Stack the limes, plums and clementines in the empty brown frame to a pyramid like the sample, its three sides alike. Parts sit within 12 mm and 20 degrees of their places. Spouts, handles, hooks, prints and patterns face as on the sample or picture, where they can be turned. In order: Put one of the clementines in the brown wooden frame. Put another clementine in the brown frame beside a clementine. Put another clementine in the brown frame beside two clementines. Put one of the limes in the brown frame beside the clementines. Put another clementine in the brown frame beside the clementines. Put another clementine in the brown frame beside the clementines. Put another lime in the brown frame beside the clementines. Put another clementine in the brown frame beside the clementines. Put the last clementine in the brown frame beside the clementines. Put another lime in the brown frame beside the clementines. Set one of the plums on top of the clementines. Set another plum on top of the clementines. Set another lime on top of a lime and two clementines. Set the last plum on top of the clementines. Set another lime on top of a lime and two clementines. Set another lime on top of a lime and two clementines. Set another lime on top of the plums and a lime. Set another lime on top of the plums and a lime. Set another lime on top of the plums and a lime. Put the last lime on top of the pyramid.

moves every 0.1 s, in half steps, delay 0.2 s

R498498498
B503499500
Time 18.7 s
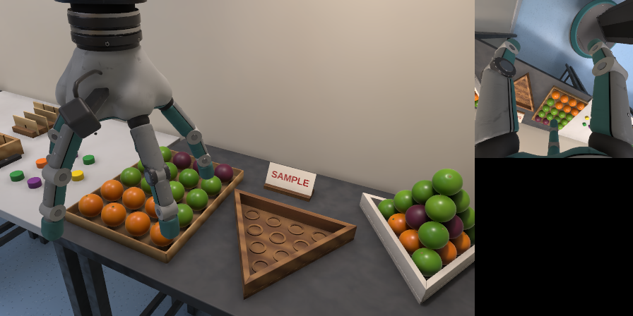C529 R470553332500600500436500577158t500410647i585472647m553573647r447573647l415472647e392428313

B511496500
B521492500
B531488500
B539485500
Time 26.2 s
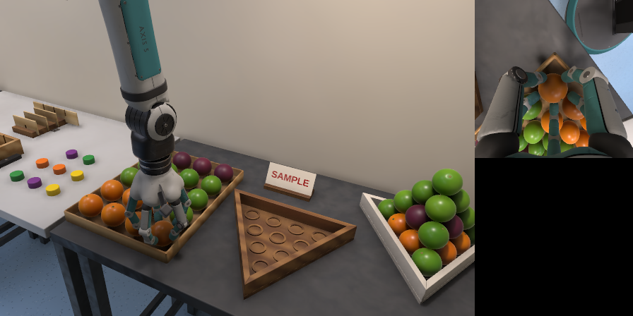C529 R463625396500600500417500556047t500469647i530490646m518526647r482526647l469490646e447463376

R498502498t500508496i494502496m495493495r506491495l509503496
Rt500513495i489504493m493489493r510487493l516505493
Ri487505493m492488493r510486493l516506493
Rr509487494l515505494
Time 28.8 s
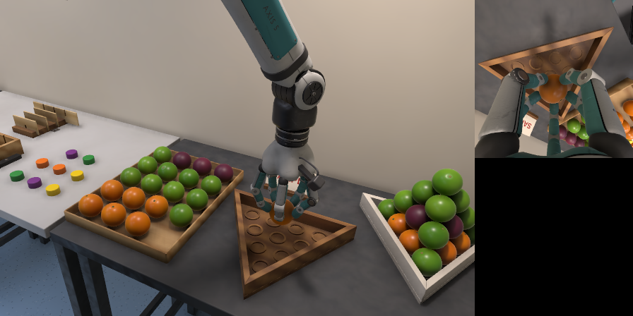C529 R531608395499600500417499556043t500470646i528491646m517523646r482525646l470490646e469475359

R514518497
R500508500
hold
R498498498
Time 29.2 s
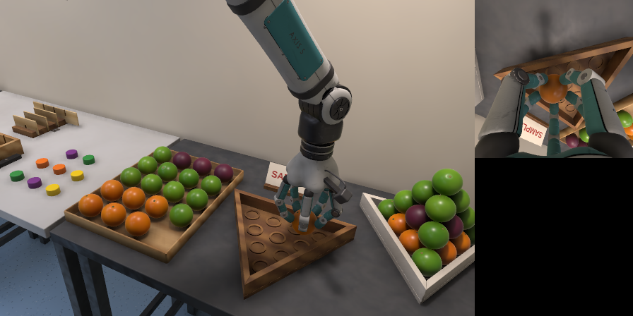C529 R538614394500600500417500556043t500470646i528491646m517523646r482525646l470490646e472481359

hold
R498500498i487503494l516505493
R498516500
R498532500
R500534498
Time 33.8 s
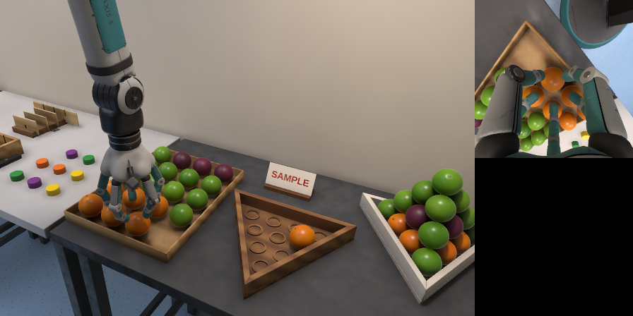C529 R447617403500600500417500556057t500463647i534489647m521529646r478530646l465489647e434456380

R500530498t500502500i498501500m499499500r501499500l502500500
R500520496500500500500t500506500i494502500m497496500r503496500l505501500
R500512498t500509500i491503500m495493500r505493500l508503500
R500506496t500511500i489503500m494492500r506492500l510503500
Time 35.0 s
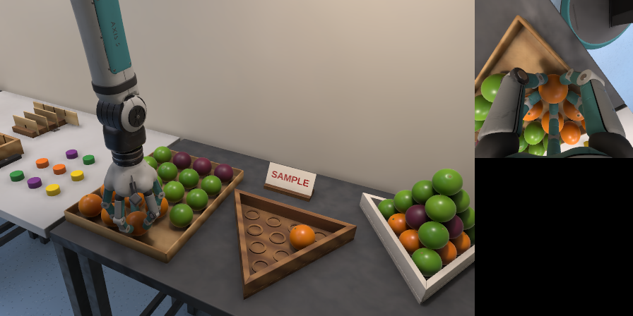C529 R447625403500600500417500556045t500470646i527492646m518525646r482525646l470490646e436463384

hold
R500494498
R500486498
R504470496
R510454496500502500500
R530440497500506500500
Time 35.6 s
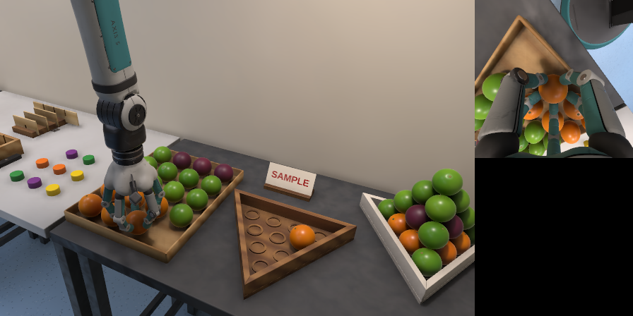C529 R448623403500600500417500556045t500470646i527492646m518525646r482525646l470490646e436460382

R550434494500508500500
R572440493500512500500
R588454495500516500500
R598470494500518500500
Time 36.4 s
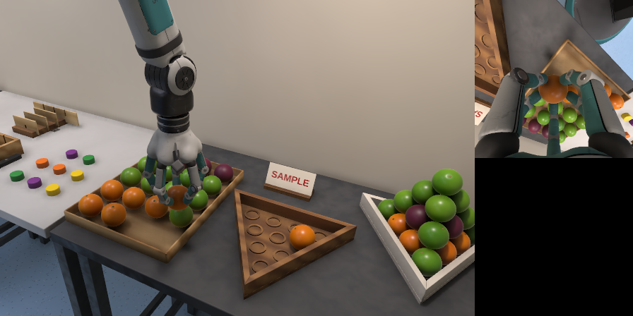C529 R476605403500600500428500570045t500470646i527492646m518525646r482525646l470490646e446453367

R602504492500518498500
R602508492500518498500
R602510494500518500500
R600514494500516500500
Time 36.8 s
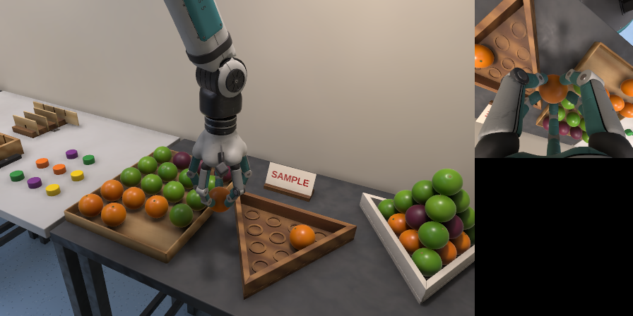C529 R498606402500600500438500579045t500470646i527492646m518525646r482525646l470490646e456460365

R594520493500516498500
R574526493500514498500
R554528496500510498500i486504494l516504494
R528524497
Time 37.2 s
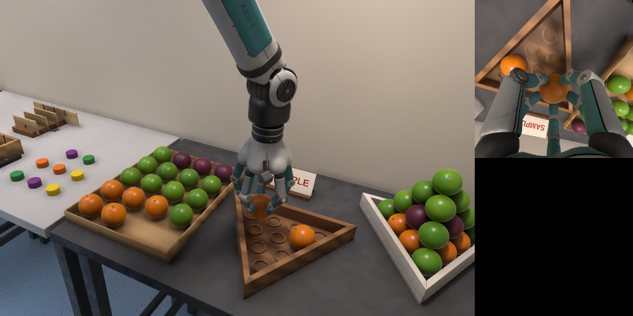C529 R519610401499600500448500586045t500470646i527492646m518525646r481525646l470490646e465472363

R512516498502502498500
hold
hold
R498498498
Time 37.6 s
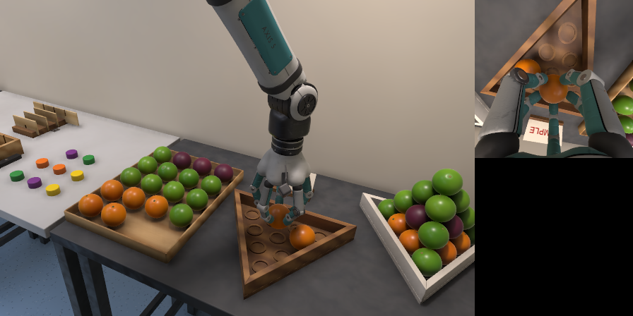C529 R525615401500600500451500587045t500470646i528492646m518525646r481525646l470490646e468477363

hold
R498502498
R498516498
R498530498
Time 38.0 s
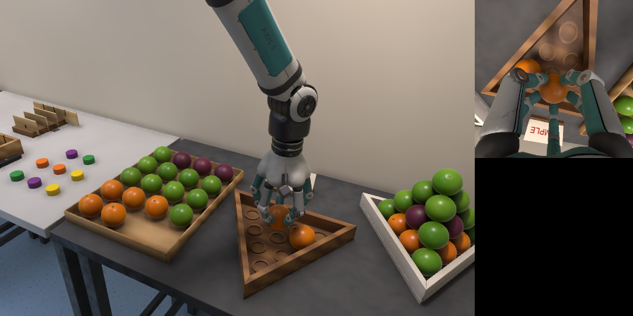C529 R525616401500600500451500587045t500470646i528492646m518525646r481525646l471490646e468477363

R498532498
R500526498t500508497i489502496m493491496r507491496l512503495
R500518498t500503499i496501499m498497499r502497499l504501499
R500510498t500499500i501500500m500501500r500501500l499500500
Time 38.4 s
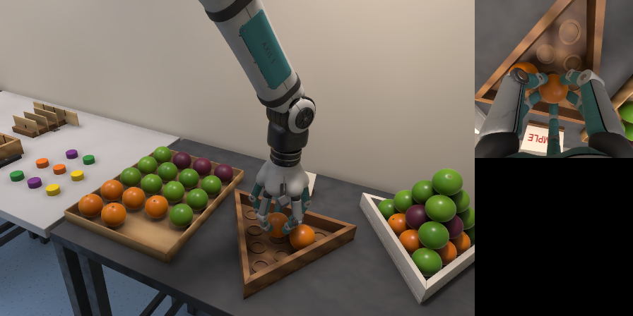C529 R525622401500600500451500587045t500470646i528492647m518525646r481525646l471490646e469482364

hold
Rm500501500r500501500
Rt500499500i500500499m501501500r500501500l500500499
Rt500498500i502500500m502502500r499502500l498499500
R498498498i502500500
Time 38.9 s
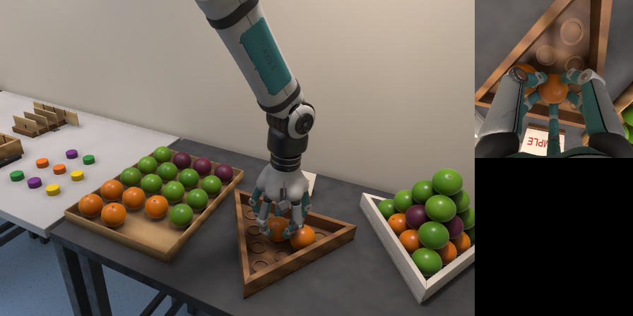C529 R525623401500600500451500587049t500468647i530491647m519526646r480527647l468490647e469483364

R498486498t500498500i502500500m501501500l498500500
R494472500
R476456501500496500500t500498500i503499500m501501500r499501500l498500500
R452446504500492500500i503498500m501502500l499500500
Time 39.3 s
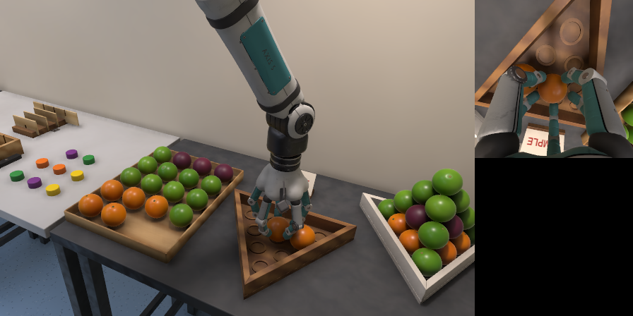C529 R525622401500600500451500587053t500465647i532491647m520528646r479528647l466489647e469481364

R426450507500490500500
R404464510500486502500
R394476510500484502500
R392484510500484500500
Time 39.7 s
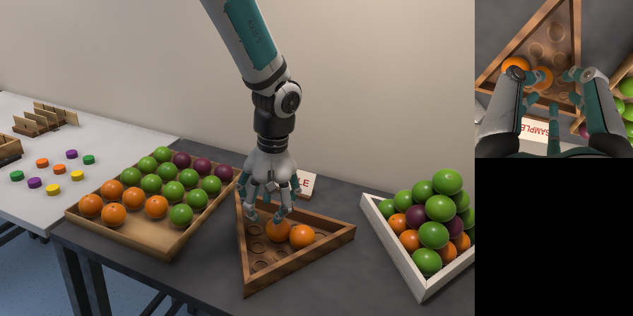C529 R513612402500600500446500584056t500464647i534489647m521529646r479529647l465489647e461467365

R392490510500486500500
R392494510500486502500
R394496510500484502500
R394500510500484500500
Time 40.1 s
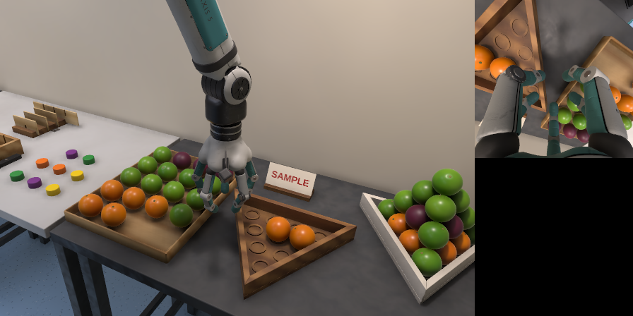C529 R490609404501600500437500578056t500464647i535489647m521529646r479529647l465489647e450458369

R392502510500484500500
R392502510500484502500
R392502510500484502500
R394504510500484502500
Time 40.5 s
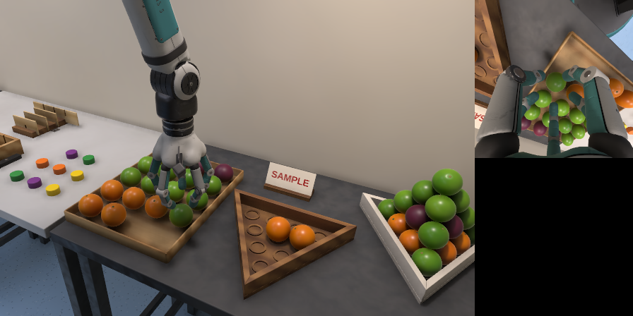C529 R467610407501600500428501570056t500464647i535489647m521529646r479529647l465489647e439454374

R394508508500484502500
R398512508500486500500
R414516507502488500500
R434520504502490502500
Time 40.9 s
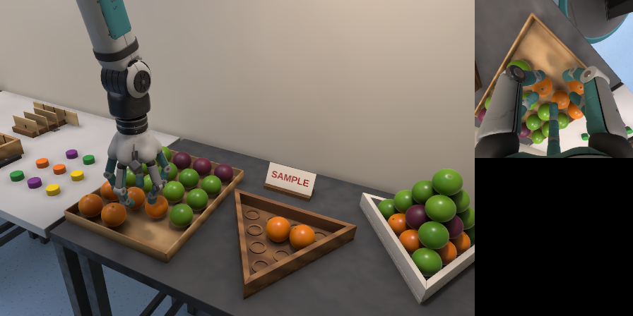C529 R444611409500600499420500561056t500464647i535489647m521529646r479529647l465489647e427452380

R462518501500494502500
R482514499
R494508498
hold
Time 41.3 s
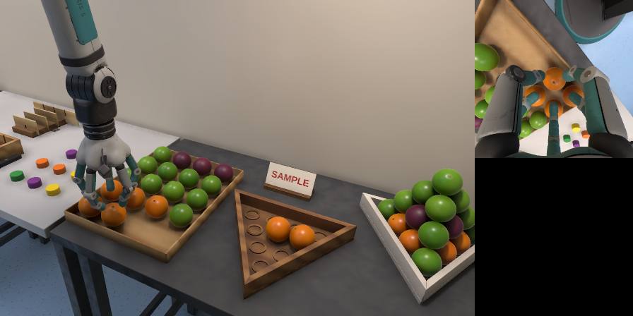C529 R432615410500600500417500556057t500464647i535489647m521529646r479529647l465489647e422455384

hold
hold
R502514500
R504532500
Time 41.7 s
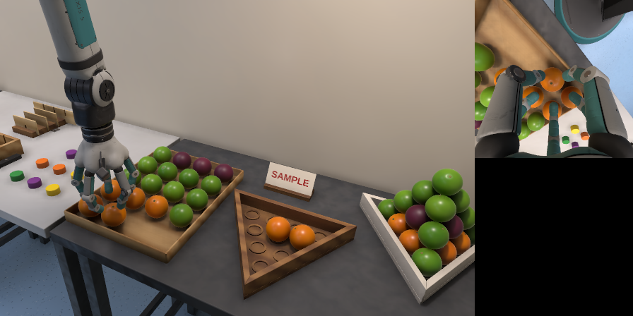C529 R432616410500600500417500556057t500464647i535489647m521529646r479529647l465489647e422455385

R504536498
R500530496t500502500i498501500m499499500r501499500l502501500
R500520498t500506500i495502500m497496500r503496500l505502500
R500512498t500509500i492503500m495493500r505493500l508503500
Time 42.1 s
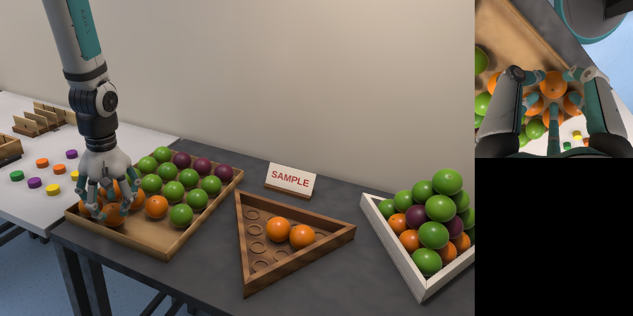C529 R432623411500600499417500556056t500464647i534489647m521529646r479529647l466489647e424461388

Rt500510500i490503500m494492500r506491500l510503500
Rt500502500i498501500m497496500r501499500l503500500
Rt500505497i494502497m496495497r505494497l506502497
Rt500509495i488503494m493490494r508489493l512504494
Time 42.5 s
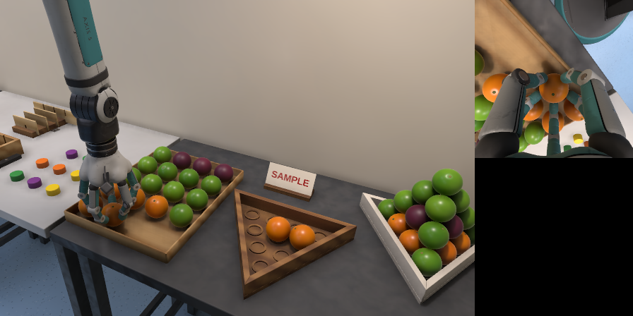C529 R432625411500600500417500556047t500469648i530491648m518526648r481526648l470491648e424463389

Rt500512494i484505492m491487492r511486492l516505492
Rr510487493
hold
Ri486504494m491488494l514504494
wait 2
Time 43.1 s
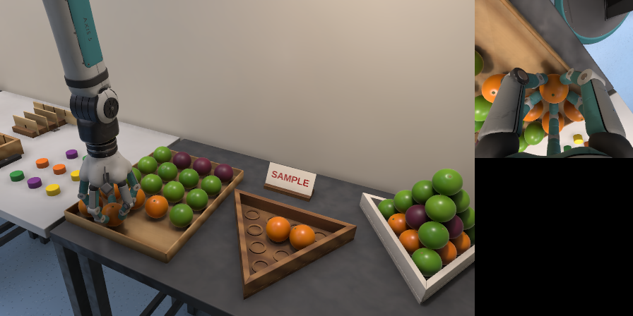C529 R432625411500600500417500556045t500470646i529491646m518525646r482525646l472491646e424463389

R500492496
R502482496
R510466498
R524452497
R552442498502502500500
R578442495500504500500
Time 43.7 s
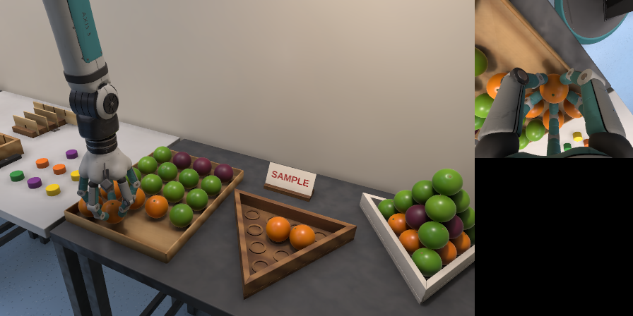C529 R434620411500600500417500556045t500470646i529491646m518525646r482525646l472491646e425458385

R598452494500504500500
R606464494500504500500
R610476494500506500500
R610482496500506498500
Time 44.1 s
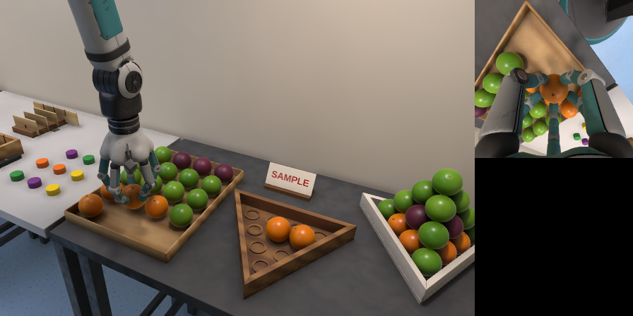C529 R451610410500600500418499558045t500470646i529491646m518525646r482525646l472491646e434452376

R612488494500506498500
R612492494
R612494494500504500500
R612496494500506498500
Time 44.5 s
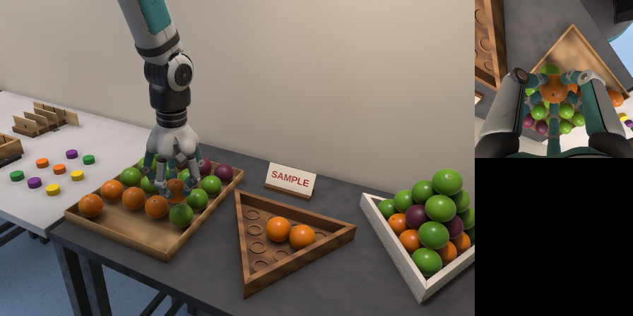C529 R475607410500600500421500561045t500470646i529491646m518525646r482525646l472491646e445455371

R612498494500506498500
R612500494500504498500
R612502494500504500500
R612504494500506500500
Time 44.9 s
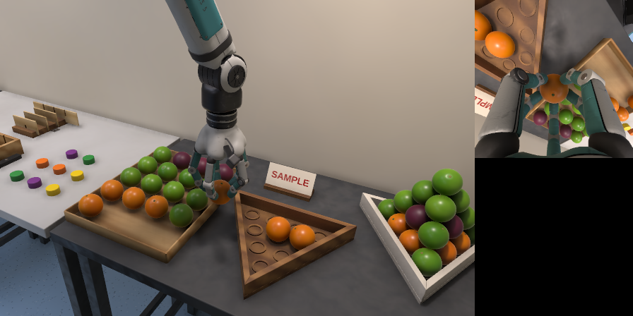C529 R499606409500600500423500564045t500470646i529491646m518525646r482525646l472491646e455463368

R612508494
R608512494502504498500
R590518495502504498500
R568522495500504498500
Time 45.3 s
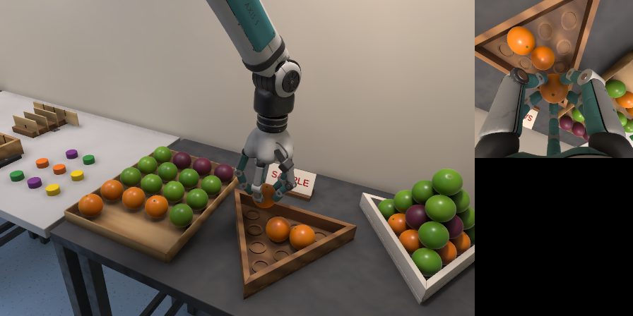C529 R523608409499600500425499566045t500470646i529491646m518525646r482525646l472491646e466476366

R540522497
R516518497
R504508498
R500500498
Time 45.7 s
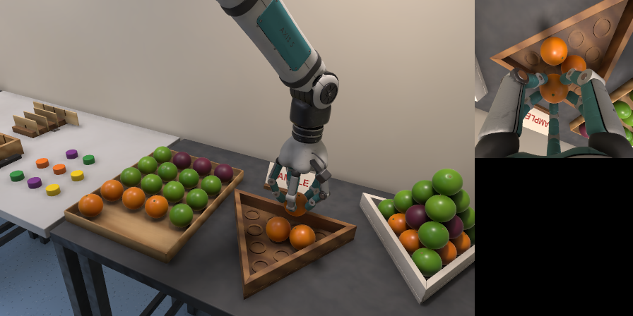C529 R536613409499600500427500568045t500470646i529491646m518525646r482525646l472491646e470486365

hold
hold
R500516498
R500532498
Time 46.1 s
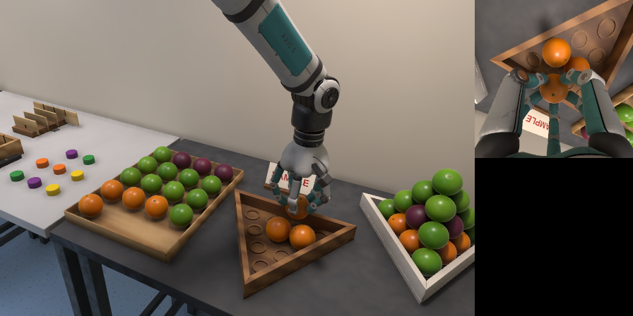C529 R536614408500600500427500568045t500470646i529491646m518525646r482525646l472491646e470487365

R498536498
R498526498t500508497i489503496m493491496r508490495l510502496
R498518498t500503499i496501499m497497499r503497499l503501499
R500508498t500499500i501500500m500501500r500501500l499500500
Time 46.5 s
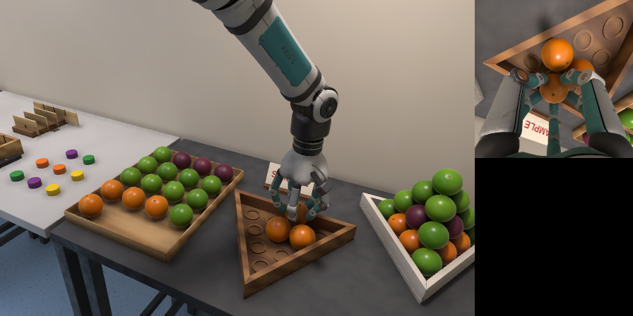C529 R537620409500600500427500568045t500470646i529491646m518525646r482525646l472491646e471492366

hold
R498500496m500500499r500500499
Rt500499500i501500500m500500499r500500499l500500499
Rt500498500i503500500m501502500r499502500l498499500
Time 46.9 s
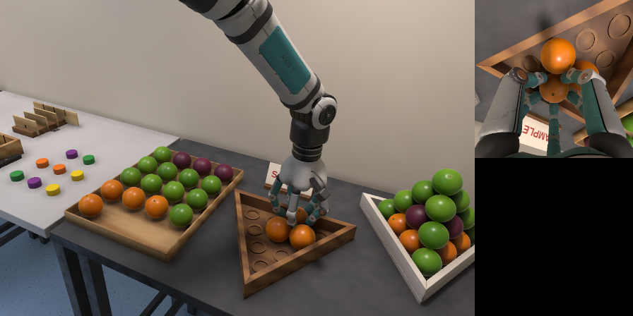C529 R537622409500600500426500568049t500468647i530490647m519526647r481527647l470491647e471493366

Rt500498500m502502500l498499500
Rm501501500r499501500
Ri503500500
R498498500
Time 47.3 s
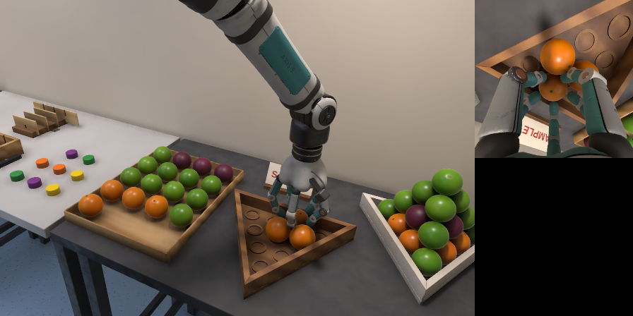C529 R537622408500600500426500568053t500466647i531490646m520528646r480528647l468490647e471493366

hold
hold
Ri502501500
hold
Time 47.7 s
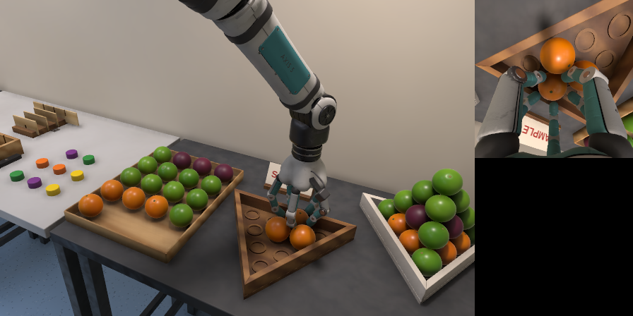C529 R537622409500600500426500568053t500466647i532489646m520528646r479528646l468490647e471493366

R498492498
R498482498
R488466498t500498499i502500500m501501500r499501500l499500499
R468452499t500498500l498499500
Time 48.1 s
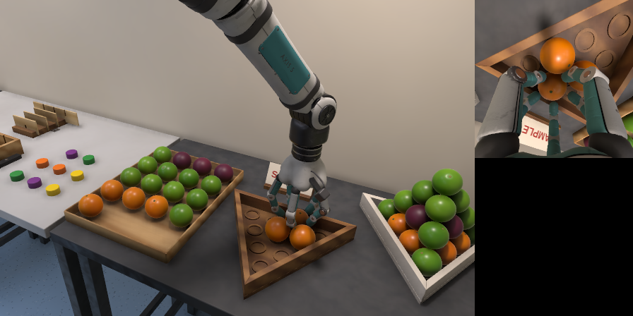C529 R536621409500600500426500568053t500466647i533490646m520528646r479528646l468490647e471492366

R444450502502498500500r499501500
R418460503500494500500m501501500
R402474504500494500500i500499501
R398484504500494500500
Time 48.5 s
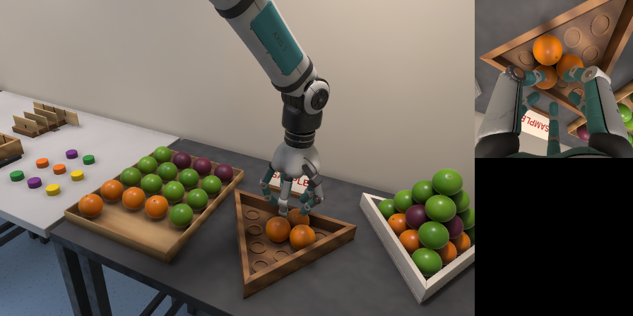C529 R528613409500600501426500567056t500464647i535490646m521529646r479529647l466489646e466477366

R396492504500494502500
R396496504500494502500
R396498504500494500500
R396500504500494500500
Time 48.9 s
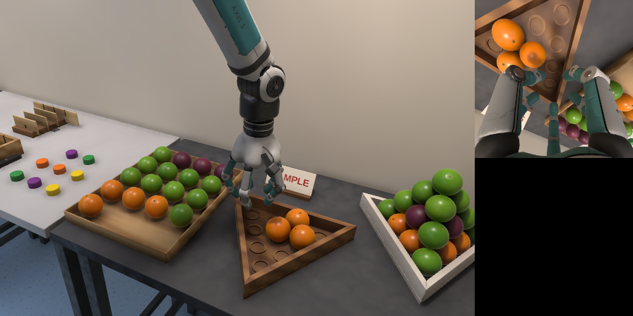C529 R506610410500600500423500564057t500464647i535489647m522529646r478529647l466489647e457466369

R398506504500494502500
R400510504500494502500
R412514503
R430518501500496500500
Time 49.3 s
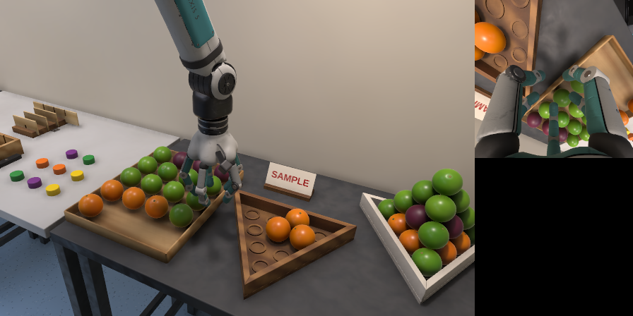C529 R484611411500600500420500560057t500464647i535489647m522529646r478529647l466489647e447460373

R454520500
R476518499
R492512498
hold
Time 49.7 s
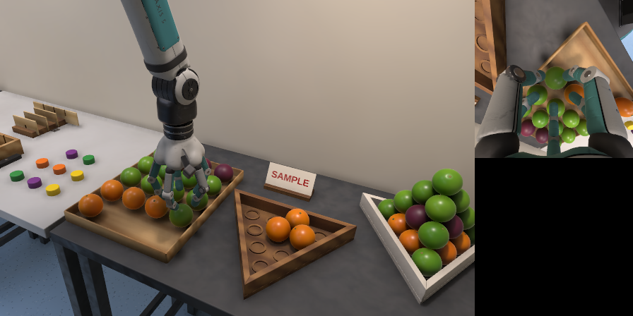C529 R471615412501600500419501558057t500464647i535489647m522529646r478529647l466489647e444461377

hold
R500498496
hold
hold
hold
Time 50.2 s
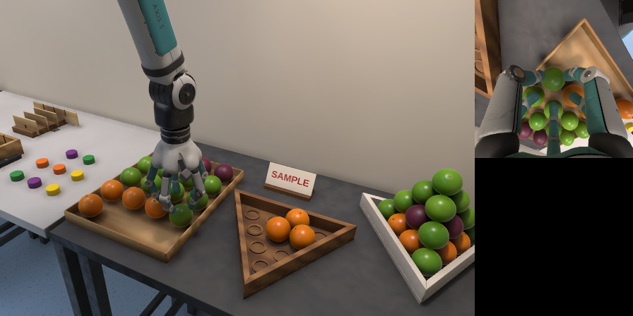C529 R470616412500600500419500558057t500464647i535489647m522529646r478529647l466489647e444461377

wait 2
R502514498
R502532498
R502536496
R502530498t500502500i498501500m499499500r501499500l502500500
R500520496t500506500i494502500m497497500r503496500l505501500
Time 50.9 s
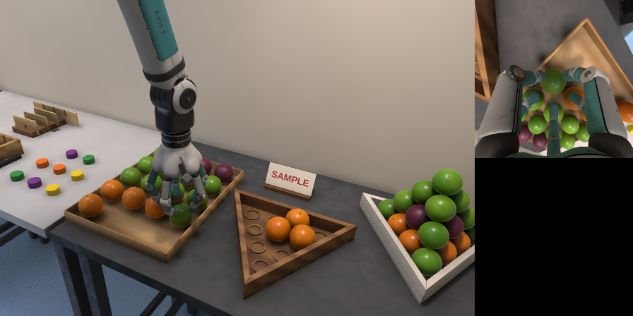C529 R471621412500600500419500558057t500464647i535489647m522529646r478529647l466489647e446465379

R498512498t500509500i491503500m495494500r505493500l508502500
R500504498t500510500i490503500m494492500r506492500l510503500
Rt500501499i498500499m498498500r501499499l501501499
Rt500505497i492502496m496495497r504494497l506502497
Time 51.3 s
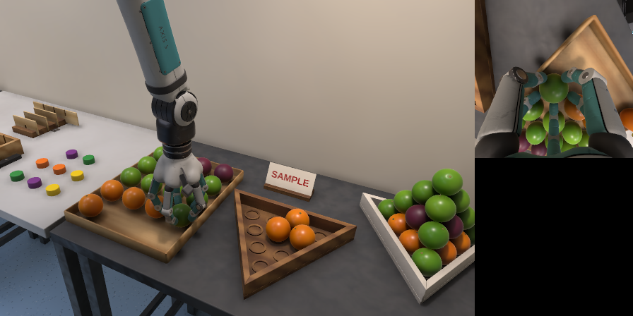C529 R471625412500600500419500558048t500469647i530490648m519526647r481526647l470490647e446468380

Rt500509495i487504493m493490494r508489494l512504494
Rt500512495i484505493m491487493r510486493l516505493
hold
hold
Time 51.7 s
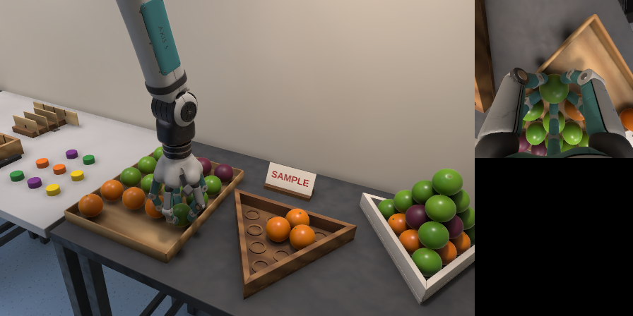C529 R471625412500600500419500558046t500470646i529491647m518526646r481525647l470491646e446468380

R500494498t500510496
R500484498m492488494r508488494
R504468496
R512452496
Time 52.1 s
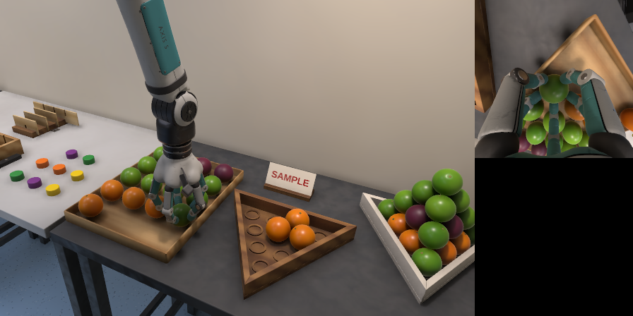C529 R471624412500600500419500558045t500470646i529491647m518526646r482525646l471491646e446467380

R532438493500498502500
R552432490
R574438487
R589452485500498500500
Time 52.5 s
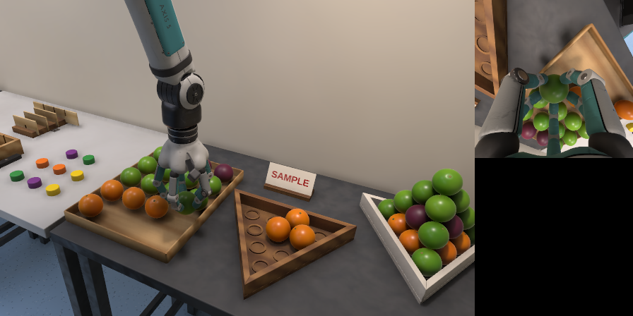C529 R477612411500600500418500557045t500470646i529491647m518526646r482525646l471491646e446459374

R600466486
R601476484500498498500
R603486484
R603492484500498500500
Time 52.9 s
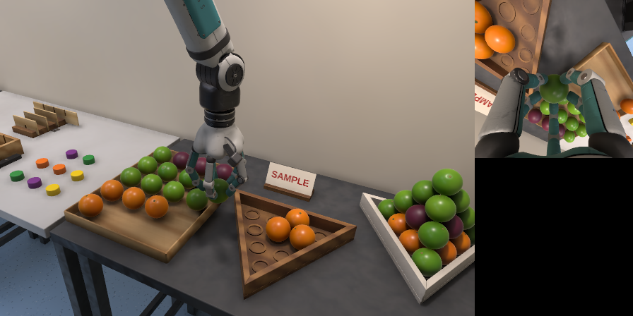C529 R498604409500600500417500556045t500470646i529491647m518526646r482525646l471491646e453460368

R603498484500498500500
R603500484
R603504484500498498500
R601506484m493487494l515503493
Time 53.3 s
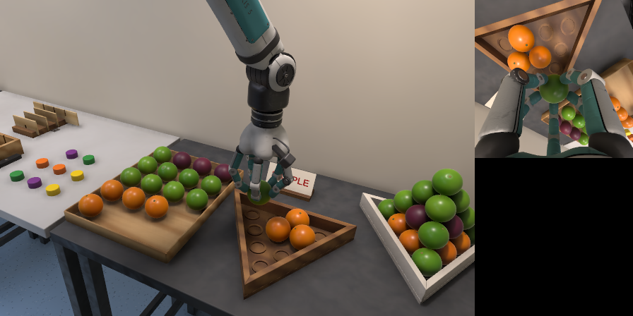C529 R520604406499600500417499555045t500470646i529491647m518526646r482525646l471491646e462468364

R599514484500498498500
R596522486
R576530489500498500500
R552532492
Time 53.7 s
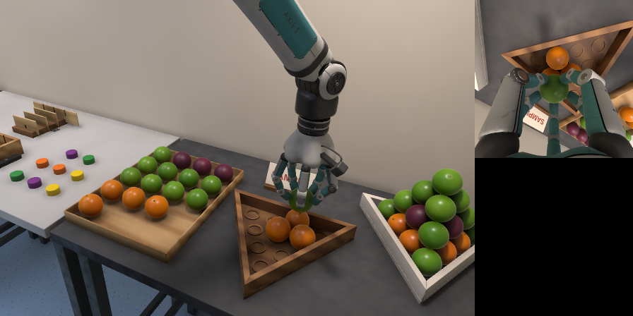C529 R542607403500600500416500554045t500470646i529491647m518525646r482524646l471490646e471484362

R526526495
R508518496502500498500
R500508498
hold
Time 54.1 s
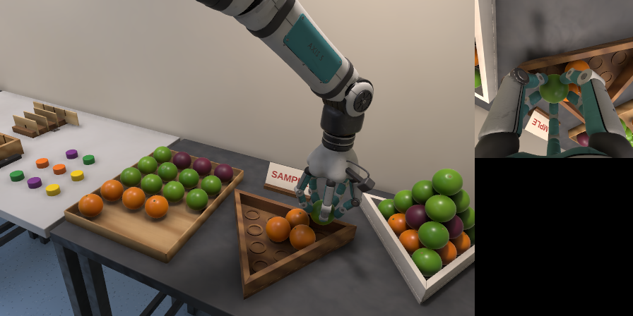C529 R549614402499600500416499554045t500470646i529491647m518525646r482524646l471490646e475495361

R500496500500500498500
hold
R498500498
R498516498
